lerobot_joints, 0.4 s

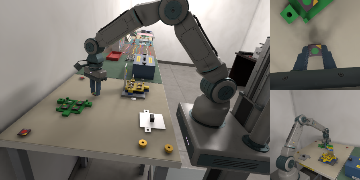R joints -10 37 -21 91 16 54 -73, 612 -41 33, 0 0 -100, 84 -55 0, 27. Torso joints 456. Camera 402 645 393, 2 -90 -43, -99 -7 10
{"j1.pos": -10.3, "j2.pos": 36.9, "j3.pos": -21.1, "j4.pos": 91.4, "j5.pos": 15.6, "j6.pos": 54.5, "j7.pos": -72.8, "grip.pos": 25, "t1.pos": 456.3}

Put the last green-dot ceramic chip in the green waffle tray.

{"j1.pos": -17.2, "j2.pos": 44.9, "j3.pos": -28.2, "j4.pos": 75.6, "j5.pos": 21.8, "j6.pos": 64.6, "j7.pos": -34.9, "grip.pos": 20, "t1.pos": 456.5}
